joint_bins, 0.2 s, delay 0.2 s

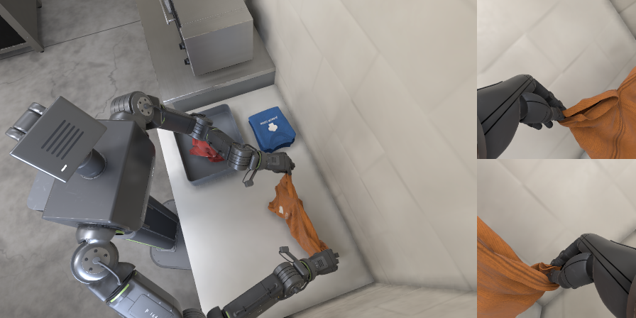R joints 56 36 -67 75 36 -22 30, 697 -144 265, 43 19 -88, 81 36 47, 0, tips 14 32 105, 18 45 106, 3 44 107, -11 38 103, -23 40 92. L joints 24 21 -35 119 -11 -78 44, 561 119 325, 46 3 -89, -89 -6 -46, 0, tips 11 -39 104, 19 -44 106, 2 -43 106, -11 -38 102, -23 -40 92. Torso joints 899. Base. Camera 450 -215 1208, -7 39 -92, 100 6 -5

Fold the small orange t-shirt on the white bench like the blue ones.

132 127 131 127 129 133 127 0 128 128 128 128 128 128 128 128 128 128 128 128 128 128 128 140 129 132 126 132 128 125 0 128 128 128 128 128 128 128 128 128 128 128 128 128 128 128 127 128 128 128
